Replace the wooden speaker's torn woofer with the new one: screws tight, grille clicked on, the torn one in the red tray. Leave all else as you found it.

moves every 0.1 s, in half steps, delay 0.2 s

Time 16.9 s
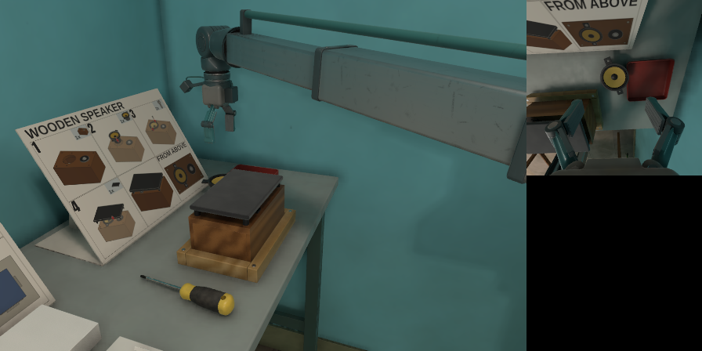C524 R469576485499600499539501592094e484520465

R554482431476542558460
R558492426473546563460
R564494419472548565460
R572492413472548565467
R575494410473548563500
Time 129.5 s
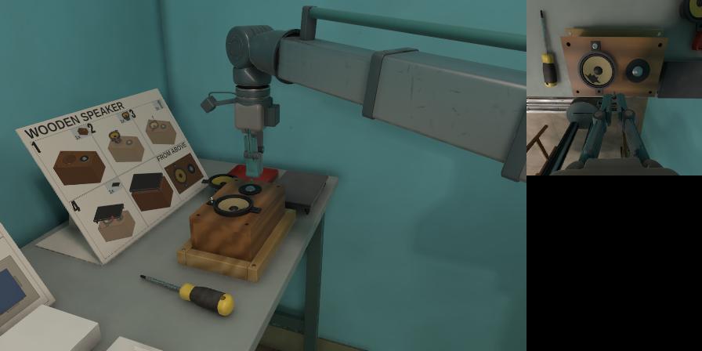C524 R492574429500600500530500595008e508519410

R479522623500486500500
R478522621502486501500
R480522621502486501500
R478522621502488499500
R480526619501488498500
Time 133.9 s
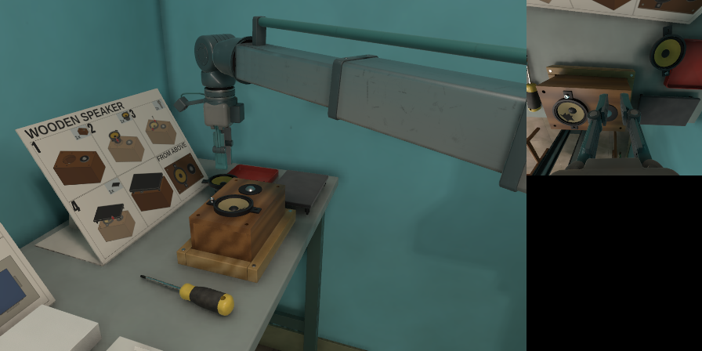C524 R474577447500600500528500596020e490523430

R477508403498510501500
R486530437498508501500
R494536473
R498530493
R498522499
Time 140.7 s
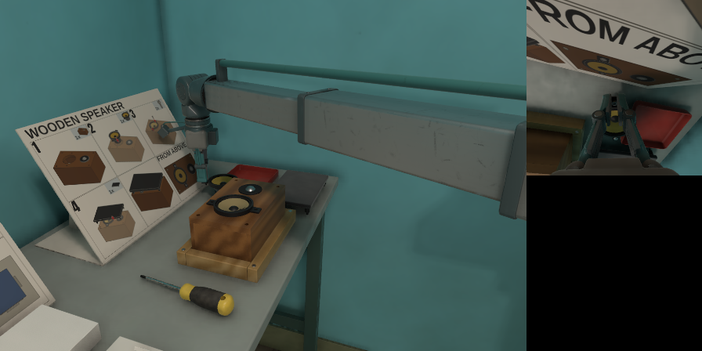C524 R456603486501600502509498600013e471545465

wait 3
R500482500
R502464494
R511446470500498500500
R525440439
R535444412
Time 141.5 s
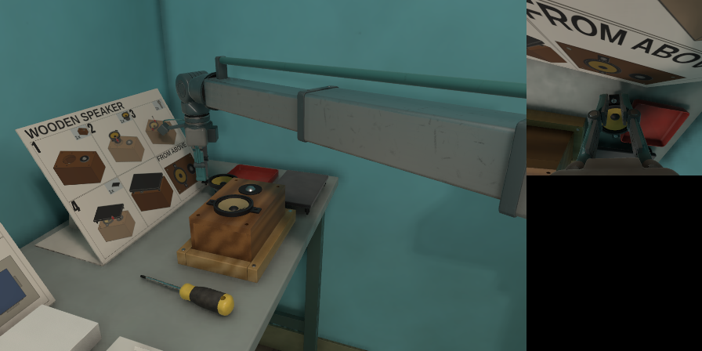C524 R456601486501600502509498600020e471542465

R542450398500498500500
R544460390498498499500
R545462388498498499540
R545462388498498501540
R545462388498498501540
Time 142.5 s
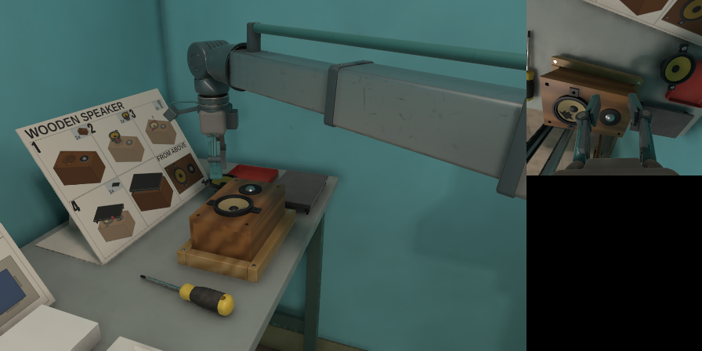C524 R473580443500600501506499600052e489524423

R534516414
R521534446
R510536474
R502532494
R500524500
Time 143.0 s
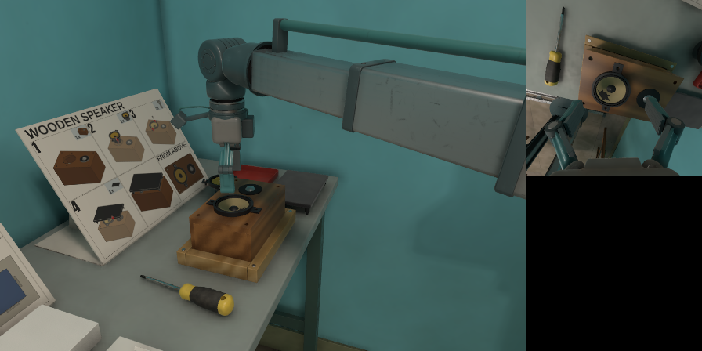C524 R481579422500600501505499600094e498524403

hold
hold
hold
R500516500
R500532500
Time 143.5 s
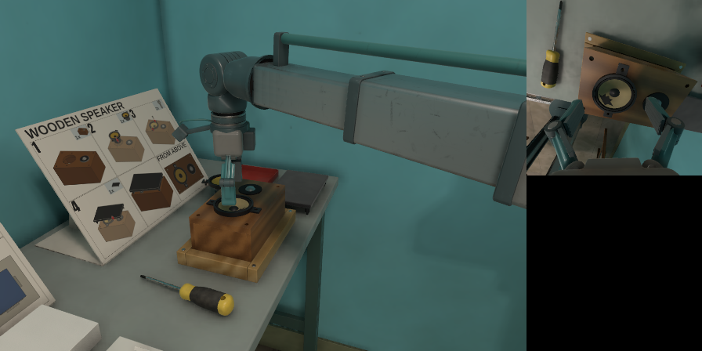C524 R482584421501600500505500600094e498528403

R500538500
R500532500
R500518500
hold
hold
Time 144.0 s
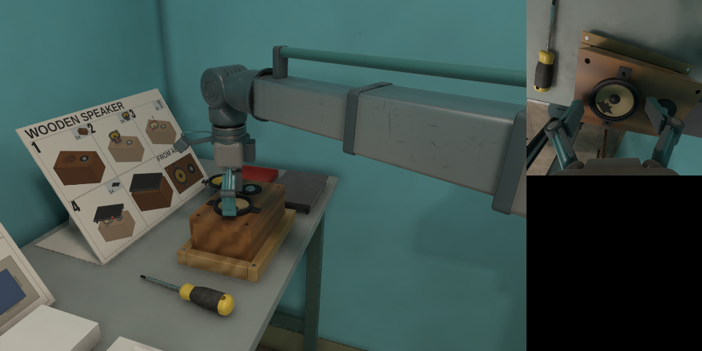C524 R482590421501600500505500600094e498533403

R500500500499500502476
hold
hold
hold
hold
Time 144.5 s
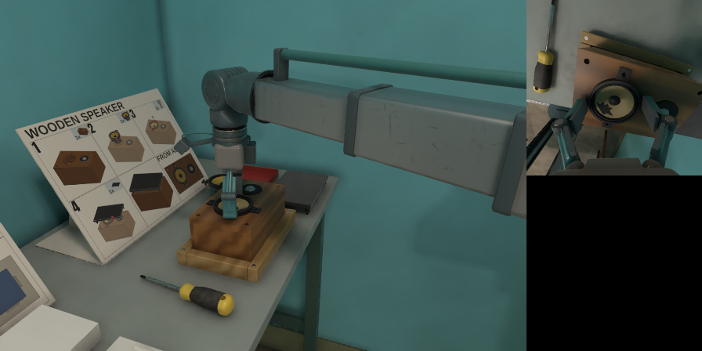C524 R482590421500600500505500600080e499534403

hold
hold
R500500500500500500490
hold
hold
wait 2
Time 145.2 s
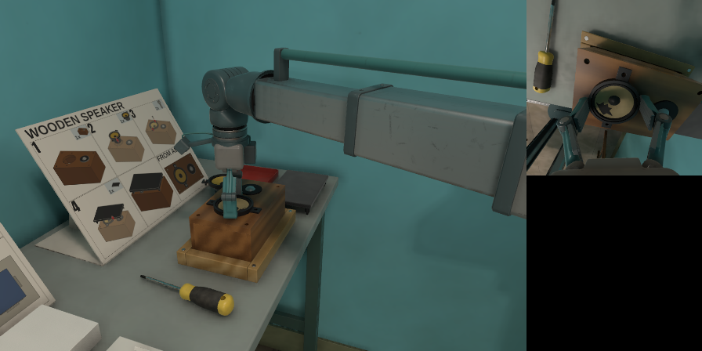C524 R482590421500600500505500600078e499533403

hold
R500482500
R500460500
R500428500
R500404500
R499386502
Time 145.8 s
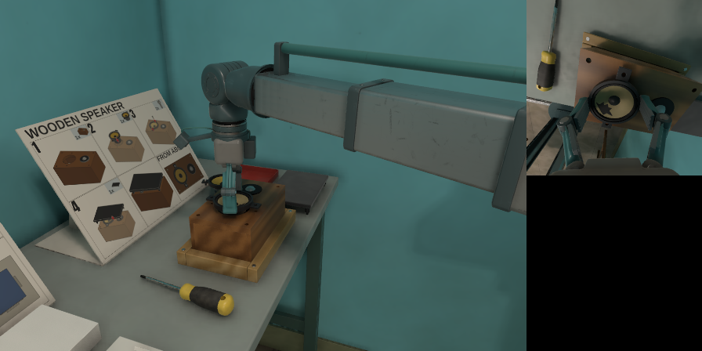C524 R482588421500600500505500600078e499531403

R501382509
R504406543
R505442581
R505486612
R508514624
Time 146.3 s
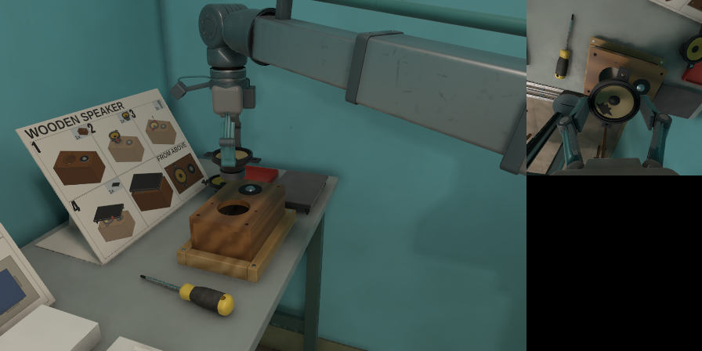C524 R482564425500600500505500600078e499511405

R508532624
R508538624
R509542622
R509542622
R509542622
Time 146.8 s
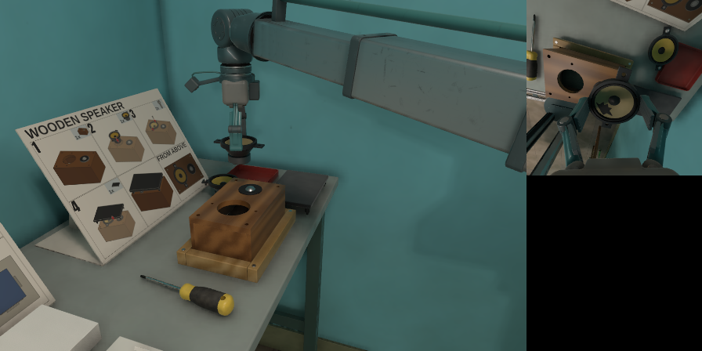C524 R483567450500600500505500600078e499513430

R507542621
R507542621
R507540621502500501500
R509542622
R508548617
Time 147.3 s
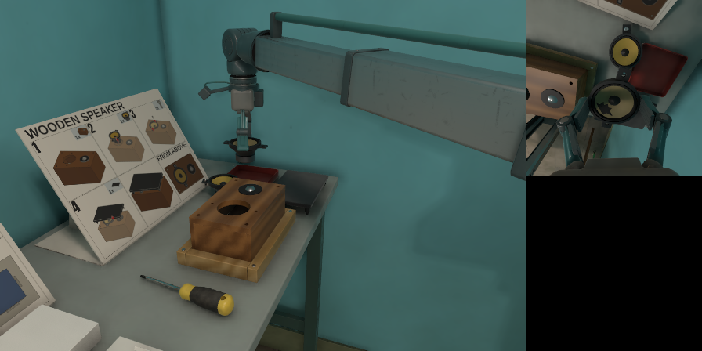C524 R485578480500600500505500600078e499521456

R506560602
R505570581
R502564547
R502548520
R501530502
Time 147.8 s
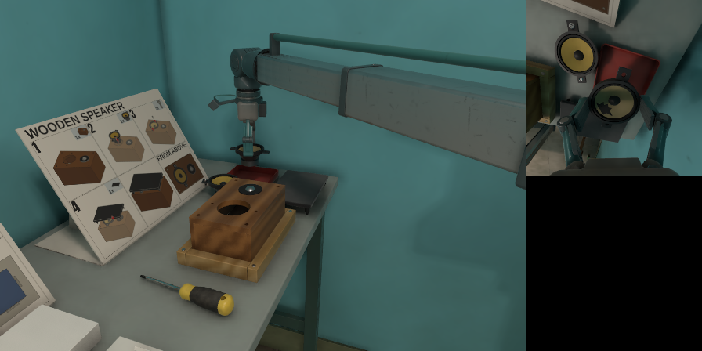C524 R487591503500600500505500600078e499533480

R502520499
R500510500
hold
hold
hold
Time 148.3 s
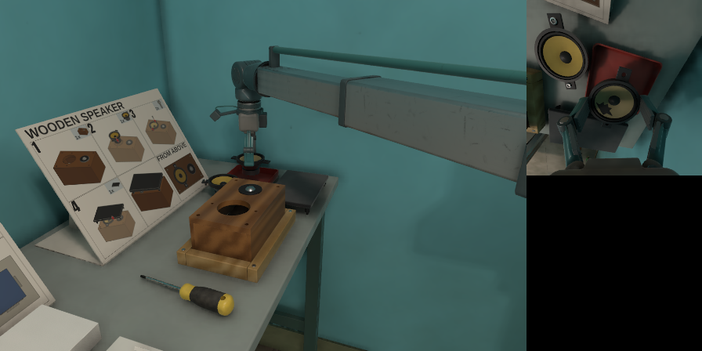C524 R487597504500600500505500600078e500540482

hold
R500514500
R500530500
R500538500
R500534500
R501520498
R500510500
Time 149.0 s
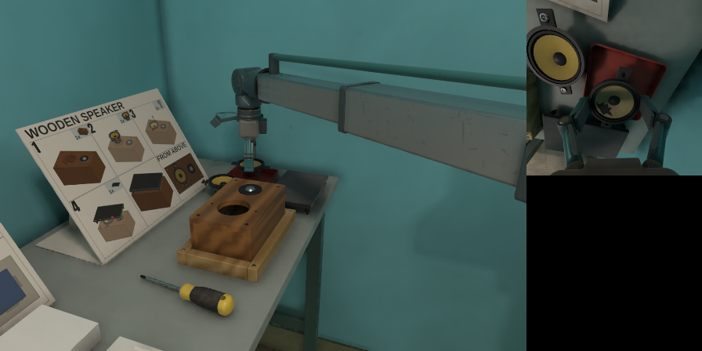C524 R487602504500600500505500600078e499544482

R500502500
R500500500500500500516
R500500500
hold
hold
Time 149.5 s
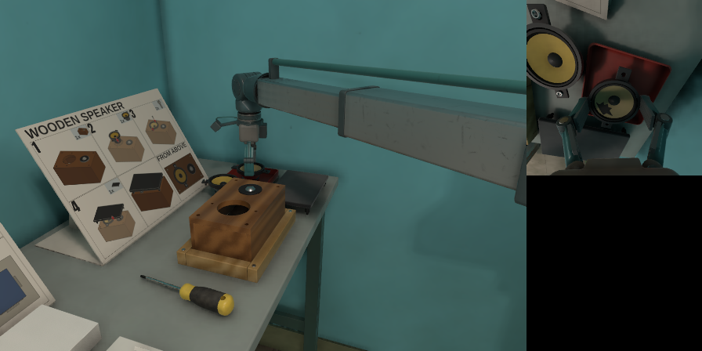C524 R487605504500600500505500600082e499546482

hold
hold
R500482500
R497464495
R477452474500498500500
R451450448500494500500
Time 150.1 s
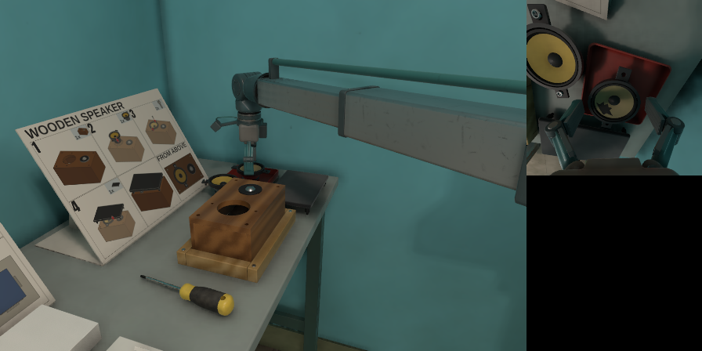C524 R487604504500600500505500600094e499546482

R434452430500492500500
R429456424500492500500
R436478430500494500500
R443504439498494499500
R462526459
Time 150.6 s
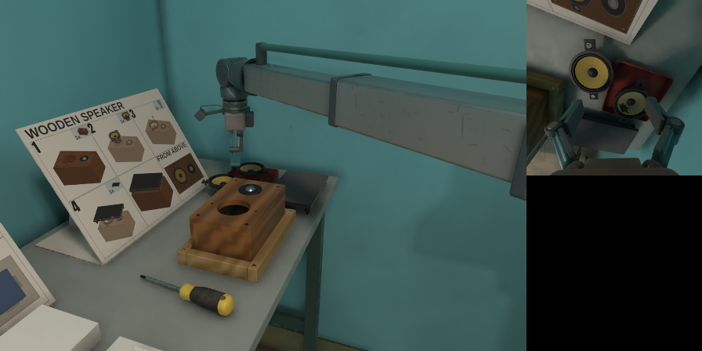C524 R477593493499600501501499600094e491536472

R481534480
R497530495500500500500
R500522500
R499512502
hold
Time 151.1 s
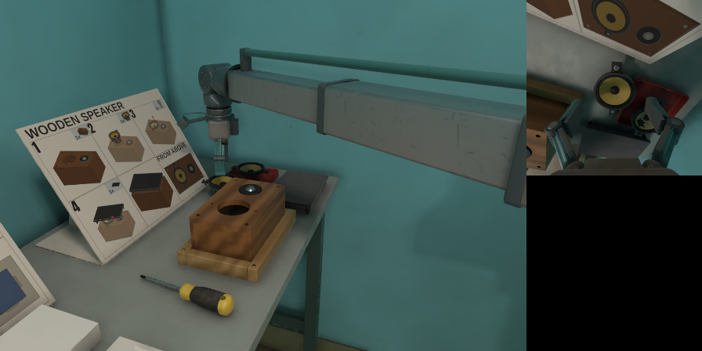C524 R469597485500600500498500600094e484540465

hold
hold
R500518500
R500536500
R499542502
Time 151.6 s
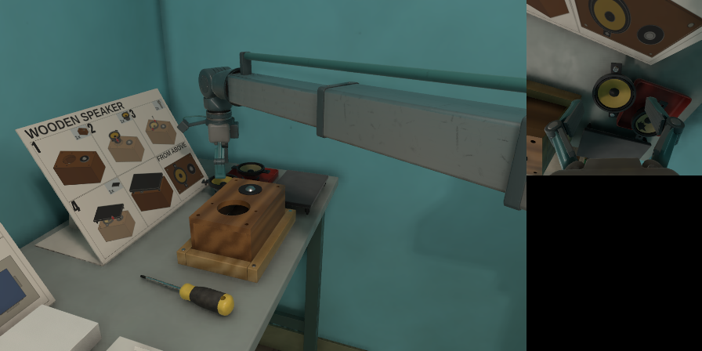C524 R469599485500600500499500600094e484541465

R499534502
R500518500
hold
hold
R500500500500500500476
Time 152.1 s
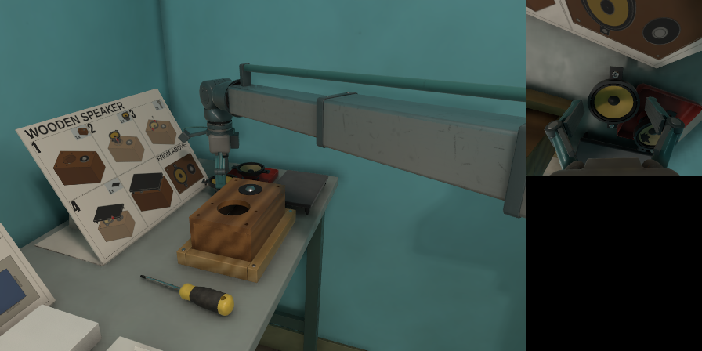C524 R469606485500600500499500600094e483547465

hold
hold
hold
hold
hold
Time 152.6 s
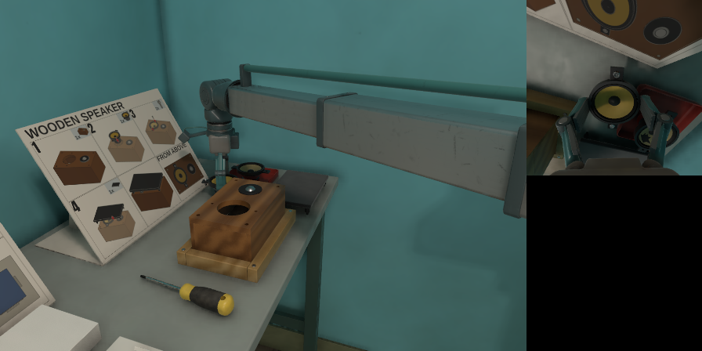C524 R469606485500600500499500600079e484547465

hold
hold
R500480500
R500456500
R500420500500504500500
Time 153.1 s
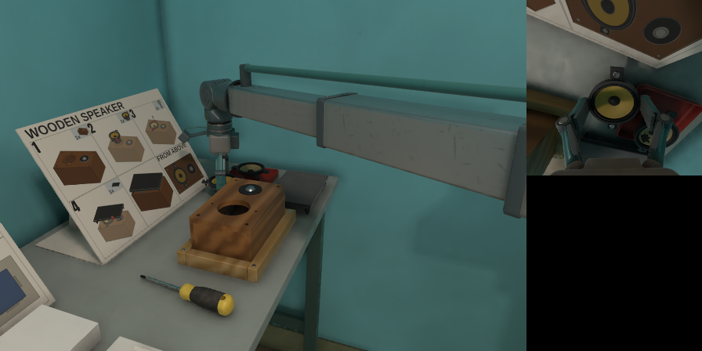C524 R469606485500600500499500600079e484547465

R502396494500508500500
R507392471500510500500
R511402443500512500500
R516422413500512500500
R519440397500512500500
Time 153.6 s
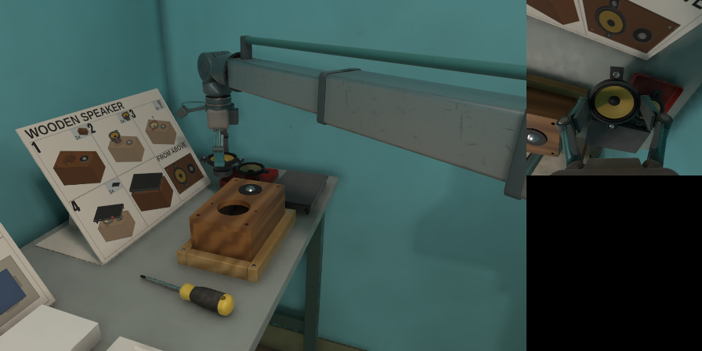C524 R470587483500600500503500600079e484533464

R522456387500512500500
R525464384500512500500
R525470382500512500500
R523472384500512500500
R523470384498512499500
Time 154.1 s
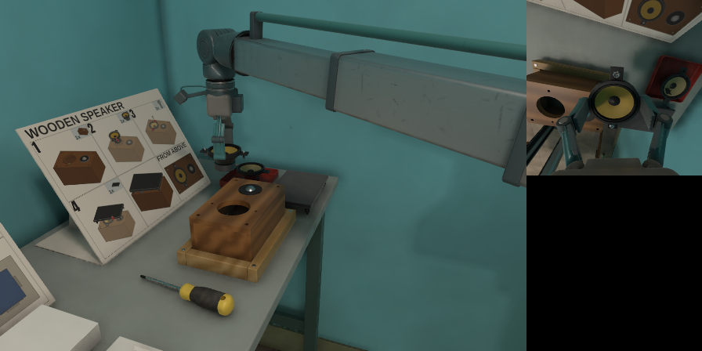C524 R474576459500600501513500599079e489521442

R523470384498512499500
R522472381498512499500
R522480386500512500500
R518506405500510500500
R515534431
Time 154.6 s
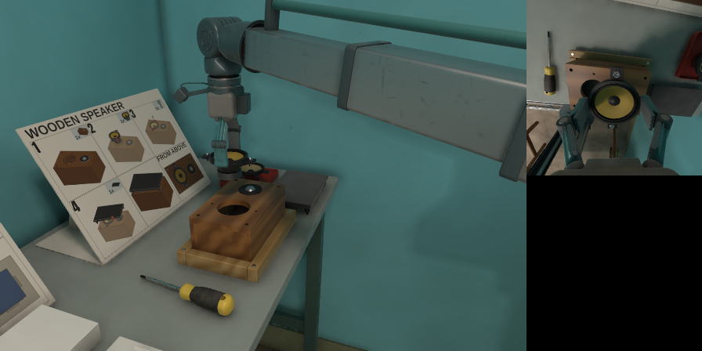C524 R479570433500600500522500598079e495516417

R507548462
R503542484
R501530496
R500520500
hold
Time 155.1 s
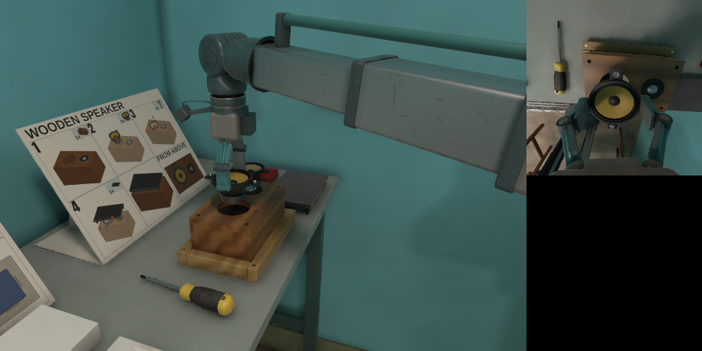C524 R482577421500600500525500597079e499521403

R500504500500502500500
hold
hold
hold
R500516500
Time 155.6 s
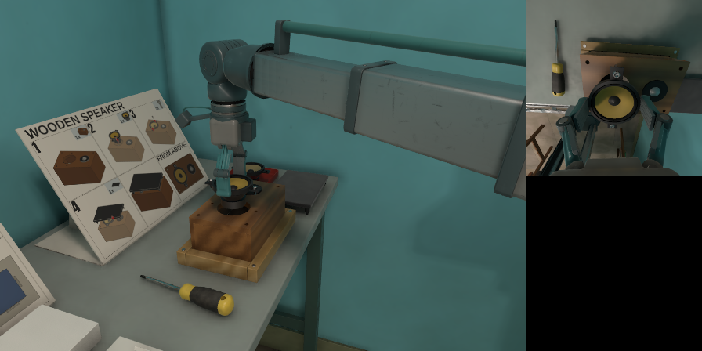C524 R482579421500600500526500597079e499524403

R500534500
R500542500
R500538500
R500528500
R500524500
R500520500
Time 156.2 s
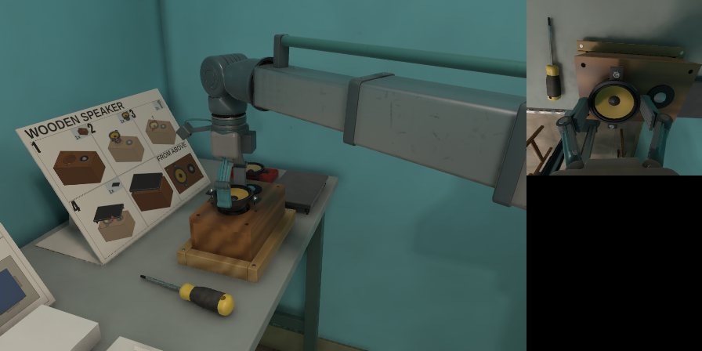C524 R482585421500600500526500597079e499529403

R502516501
R502510501
hold
R502502501
hold
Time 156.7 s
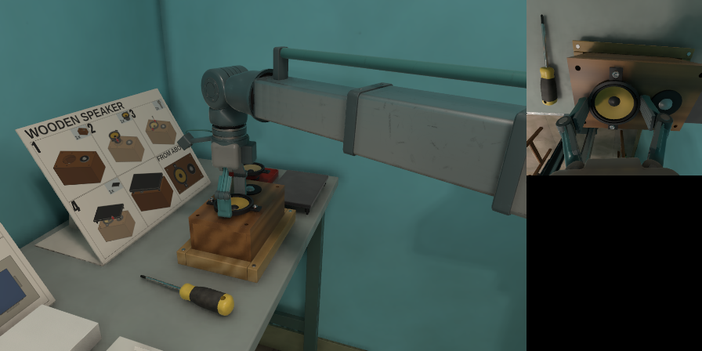C524 R482590421500600500526500596079e499533403

hold
R502502501500498500515
hold
hold
hold
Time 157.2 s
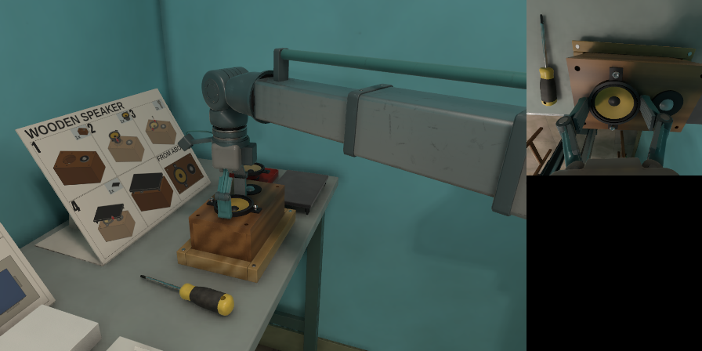C524 R482590421500600500526500597079e499534403

hold
hold
R498488499
R498470499
R498454499498508512461
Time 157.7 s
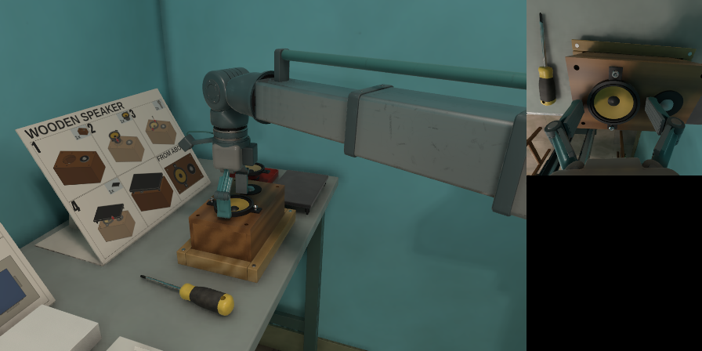C524 R482591421500600500526500597094e499534403

R498446499492522533500
R497448495486534552500
R495450490481540563500
R494458477476544566500
R495472463470544564500
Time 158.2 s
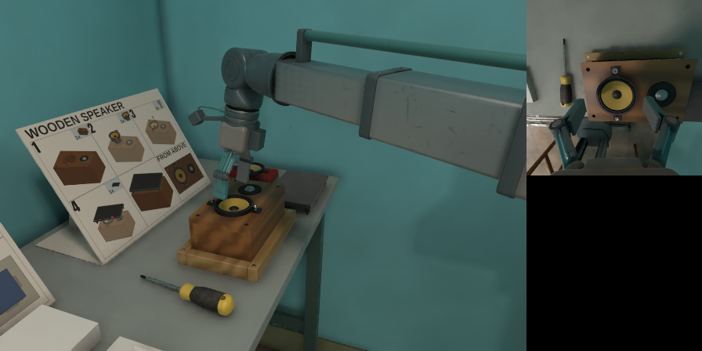C524 R481581421479598496537512592084e507527404

R495488455464546562500
R495496455456548562500
R496500457448554561500
R495504455442556562500
R497508449434558559500
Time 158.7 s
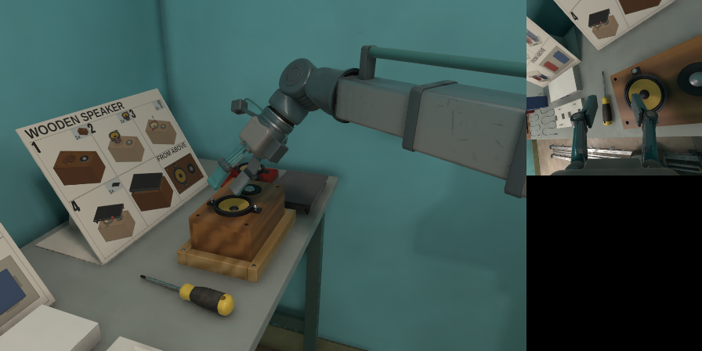C524 R480576412433574490551555566055e530533398

R497510441425560561500
R498514432413562559500
R497518426403562558500
R497520426395562556500
R501520429390560552500
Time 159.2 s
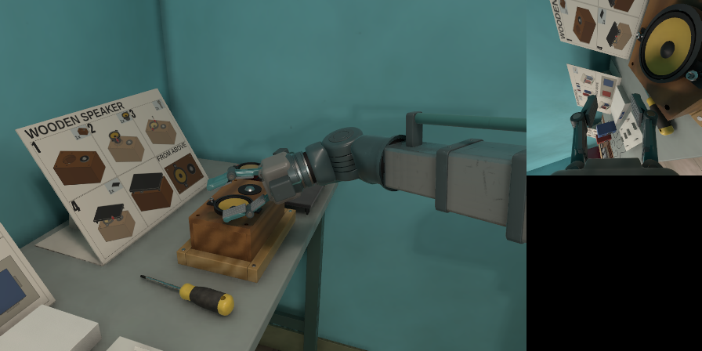C524 R479578401406535497535593508055e546554382

R503522436387556547500
R503522442384554546500
R500530444385550540500
R502544438391542534500
R502564446406534526500
